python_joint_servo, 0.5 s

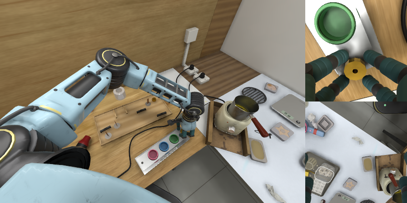R joints 36 136 -11 112 137 -103 -82, 271 -412 470, 0 0 -100, 0 100 0, 112, tips 19 -66 131, 19 66 131, -19 66 131, -19 -66 131. L joints 87 14 -115 89 -93 65 113, 436 15 51, 0 0 -100, 80 60 0, 17, tips 18 16 131, 19 -16 131, -19 -17 131, -19 16 131. Torso joints 692. Base. Head 26 51. Camera 121 31 635, 56 27 -78, 44 -90 0
right.servo_j([0.636, 2.374, -0.192, 1.951, 2.395, -1.800, -1.435])
right.gripper.move(0.112)
right.move_thumb(0.019, -0.066, 0.131)
right.move_index(0.019, 0.066, 0.131)
right.move_middle(-0.019, 0.066, 0.131)
right.move_ring(-0.019, -0.066, 0.131)
left.servo_j([1.518, 0.241, -1.999, 1.550, -1.620, 1.127, 1.976])
left.gripper.move(0.017)
left.move_thumb(0.018, 0.016, 0.131)
left.move_index(0.019, -0.016, 0.131)
left.move_middle(-0.019, -0.017, 0.131)
left.move_ring(-0.019, 0.016, 0.131)
torso.move(0.692)
base.move(0.000, 0.000, 0.000)
head.move(0.450, 0.899)

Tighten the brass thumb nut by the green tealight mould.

right.servo_j([0.630, 2.377, -0.184, 1.942, 2.399, -1.807, -1.437])
left.servo_j([1.524, 0.241, -1.996, 1.552, -1.614, 1.134, 2.889])
left.move_thumb(0.018, 0.017, 0.131)
left.move_index(0.019, -0.017, 0.131)
left.move_middle(-0.019, -0.017, 0.132)
torso.move(0.689)
